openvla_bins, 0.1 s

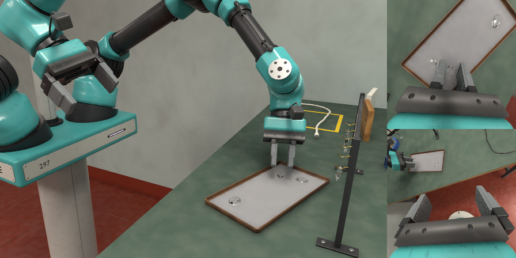R -194 -68 609, 66 75 -3, -54 45 -71, 94. L 209 78 762, -12 97 -22, -97 -7 21, 26. Camera 377, 0 -94 -34

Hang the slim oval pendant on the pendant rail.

128 128 128 128 128 128 255 128 131 129 128 128 128 72
